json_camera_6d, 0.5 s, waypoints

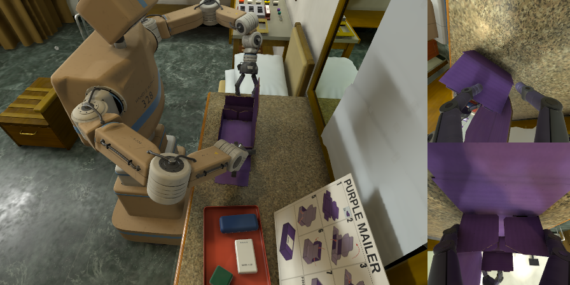R 89 29 981, 10 -7 99, -99 -10 9, 126, tips 0 -75 145, 0 84 140. L 149 -214 1096, -7 96 29, 86 -9 50, 59, tips 0 39 146, 0 -37 147. Base. Camera 785, 0 -66 -75
{"right": {"position": [0.089, 0.029, 0.981], "rotation": [-0.094, 0.992, 0.079, -0.991, -0.101, 0.090], "gripper": 0.126, "thumb": [0.000, -0.075, 0.145], "index": [0.000, 0.084, 0.140]}, "left": {"position": [0.149, -0.214, 1.096], "rotation": [-0.500, -0.281, 0.819, 0.863, -0.090, 0.496], "gripper": 0.059, "thumb": [0.000, 0.039, 0.146], "index": [0.000, -0.037, 0.147]}, "base": [0.000, 0.000, 0.000]}

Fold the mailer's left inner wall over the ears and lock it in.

{"right": {"position": [0.089, 0.028, 0.982], "rotation": [-0.094, 0.992, 0.080, -0.991, -0.101, 0.090], "gripper": 0.126, "thumb": [0.000, -0.070, 0.147], "index": [0.000, 0.076, 0.144]}, "left": {"position": [0.127, -0.185, 1.082], "rotation": [-0.850, -0.237, 0.471, 0.524, -0.282, 0.803], "gripper": 0.060, "thumb": [0.000, 0.038, 0.146], "index": [0.000, -0.038, 0.147]}, "base": [0.000, 0.000, 0.000]}
